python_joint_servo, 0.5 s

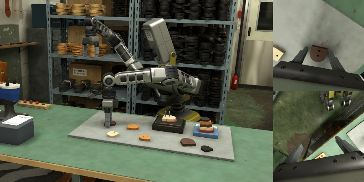R joints -10 136 36 80 -45 112 -161, 356 -348 285, 0 0 -100, 0 100 0, 110. L joints 113 10 -119 58 -58 83 -6, 558 87 26, 0 0 -100, -71 -70 0, 70. Torso joints 221. Base. Camera 1389 1110 512, -68 -69 -24, -72 70 4
right.servo_j([-0.175, 2.374, 0.634, 1.402, -0.785, 1.960, -2.807])
right.gripper.move(0.110)
left.servo_j([1.970, 0.174, -2.082, 1.005, -1.004, 1.447, -0.104])
left.gripper.move(0.070)
torso.move(0.221)
base.move(0.000, 0.000, 0.000)

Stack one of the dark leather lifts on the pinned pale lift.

left.servo_j([1.976, 0.174, -2.078, 1.003, -1.003, 1.454, -0.105])
left.gripper.move(0.040)
